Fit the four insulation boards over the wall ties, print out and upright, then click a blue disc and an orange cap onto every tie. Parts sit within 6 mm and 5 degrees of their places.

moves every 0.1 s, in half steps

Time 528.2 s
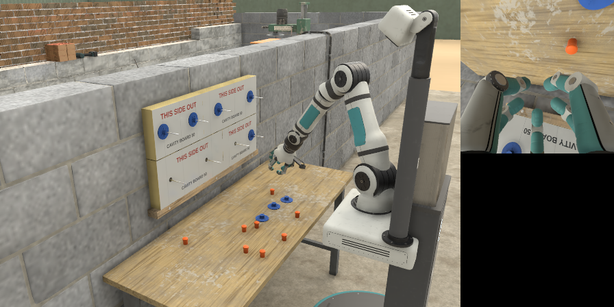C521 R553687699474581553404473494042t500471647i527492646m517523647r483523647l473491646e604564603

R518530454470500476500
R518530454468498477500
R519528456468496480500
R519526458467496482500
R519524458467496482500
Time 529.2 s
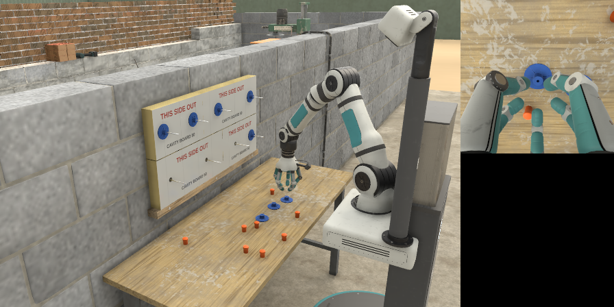C521 R561702677499600501400499494042t500471647i527492646m517523647r483523647l473491646e599570611

hold
hold
hold
R500520500t500504500i498500501m498497500r502497500l502501501
R501542499t500505500i496501501m497496500r503496500l504501501
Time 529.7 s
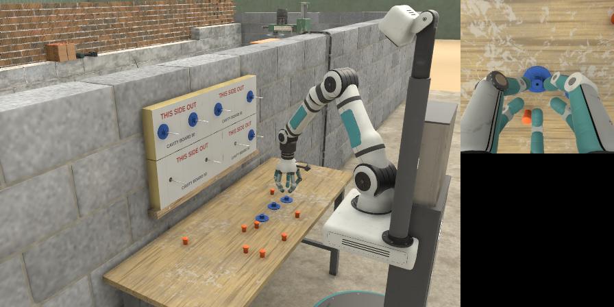C521 R561705677500600500400500493039t500473647i526491647m516522647r484522647l473491647e598571613

R501548499t500505500m497496500r503496500
R501540499500500503500t500506500i494502500m496495500r503495500l506502500
R501534499t500508500i492503500m495494500r505494500l508503500
R501530499t500510500i490503500m494492500r506492500l510504500
R500520500t500505500i494502500m497496500r503496500l506502500
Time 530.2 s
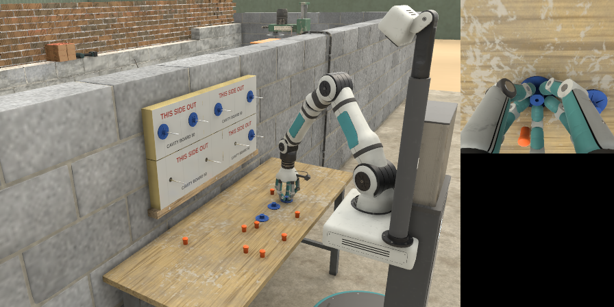C521 R561715677499600500400499493018t500484647i516495647m510514647r490514647l484495647e595575618

Rt500506500i493502499m496495500r503495500l507502499
R501502499t500502499i496501498m498497498r502497498l504501498
Rt500506497i491503495m495492495r506492495l509503495
Rt500509494i486505491m492488491r509488491l514504491
R501498499t500509494i486505491m491488491
R500482500503500500500
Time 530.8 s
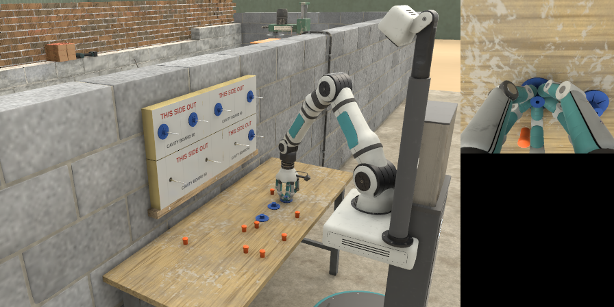C521 R561715677499600500400499493014t500486646i514495646m509512646r491512646l486496646e595576619

R496462501507500502500m492489492
R488456505515502508500i487505492
R481462512525504512500
R475468514530504516500
R472468517533504518500
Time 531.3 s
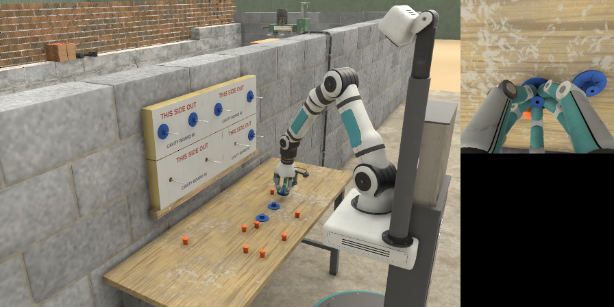C521 R557706680492598517400493495014t500486646i514495646m509512646r490512646l486496646e598569610

R471468516533504521500
R471466516532502523500
R472466514531500525500
R474464516530500527500
R472462517528500528500
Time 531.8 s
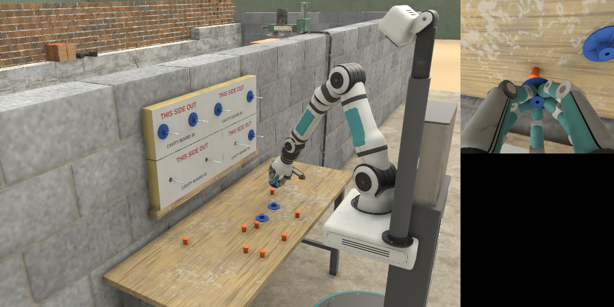C521 R548697685472585544404473492014t500486646i514495646m509512646r490512646l486496646e601565603

R471460516526498528500
R472460514523496531500r510490493
R474458513521494532500
R473456512520492533500
R473454512520492533500i489508493r511492492l512501493
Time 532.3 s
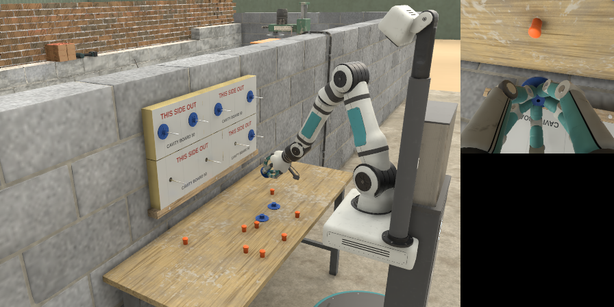C521 R540686689449563558415450480014t500486645i513493646m510513647r490511646l487497646e603564601

R475454512518492535500
R478456512517492536500
R481456512515492535500
R481454509515490535500
R483452508514488536500t500507497i489509493m490488492r511492493l511500495
